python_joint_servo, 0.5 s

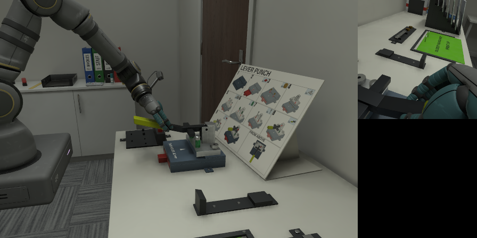R joints -28 23 4 114 120 -62 -3, 481 76 118, 56 -5 -83, -9 -100 0, 15, tips 13 24 105, 18 51 106, 4 53 105. Torso joints 502. Base. Camera 365 -678 385, 18 93 -31, 98 -20 -1
arm.servo_j([-0.482, 0.394, 0.068, 1.998, 2.090, -1.077, -0.044])
arm.gripper.move(0.015)
arm.move_thumb(0.013, 0.024, 0.105)
arm.move_index(0.018, 0.051, 0.106)
arm.move_middle(0.004, 0.053, 0.105)
torso.move(0.502)
base.move(0.000, 0.000, 0.000)

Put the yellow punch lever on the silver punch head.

arm.servo_j([-0.503, 0.455, 0.020, 1.913, 2.109, -1.070, -0.077])
arm.gripper.move(0.000)
arm.move_thumb(0.017, 0.044, 0.098)
arm.move_index(0.017, 0.039, 0.101)
arm.move_middle(0.004, 0.046, 0.102)
torso.move(0.503)
